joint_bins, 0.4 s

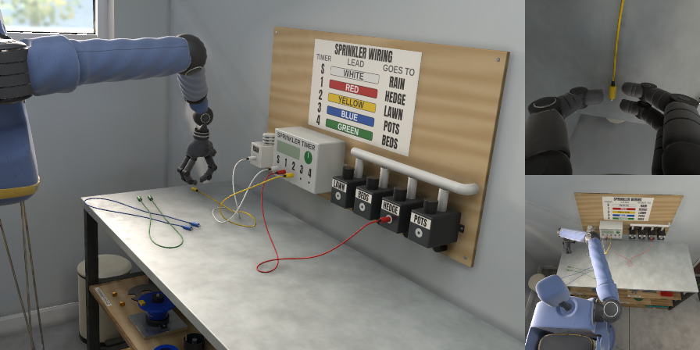R joints 95 -14 -123 57 -58 24 -22, 847 294 921, -2 8 -100, -99 -15 0, 24, tips 0 -24 159, 15 23 160, -15 23 160. Torso joints 806. Base. Camera -160 -1661 1583, 53 80 -27, 84 -54 6

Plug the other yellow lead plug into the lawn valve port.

117 128 134 120 123 118 119 40 128 128 128 128 128 128 128 128 128 127 128 128 128
